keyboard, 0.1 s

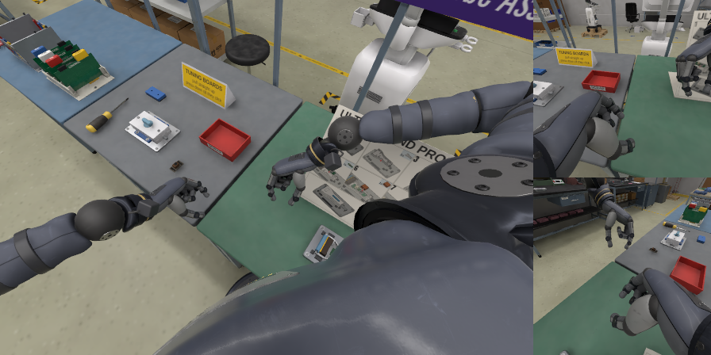R 41 538 233, -12 86 -50, -96 3 28, 18, tips 15 24 124, 15 70 125, 7 43 74, -10 41 66, -21 39 60. L -166 543 221, 56 82 -5, -10 1 -100, 25, tips 15 -19 125, 15 -74 125, 7 -44 74, -10 -40 66, -21 -39 60. Base. Head -28 61. Camera 666, 0 88 48, 100 0 0

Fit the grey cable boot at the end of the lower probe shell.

R> d2 r9 w25 i2 q3 l1 x4 thumb 0 1 0
